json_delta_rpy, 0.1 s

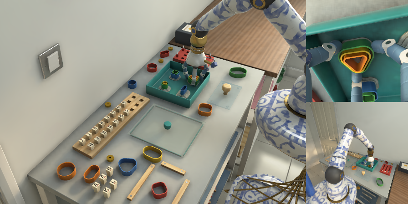R 533 -32 28, 0 -1 -100, 65 76 0, 51, tips 0 -34 147, 29 16 147, -29 17 147. Base. Camera 129 1099 864, 37 -68 -64, -87 -49 2

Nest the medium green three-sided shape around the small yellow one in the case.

{"arm": {"grip": 0.37, "thumb": {"thumb_x": 0.0, "thumb_y": -4.7, "thumb_z": 0.7}, "index": {"index_x": 4.8, "index_y": 2.8, "index_z": 1.0}, "middle": {"middle_x": -4.4, "middle_y": 2.8, "middle_z": 0.9}}}
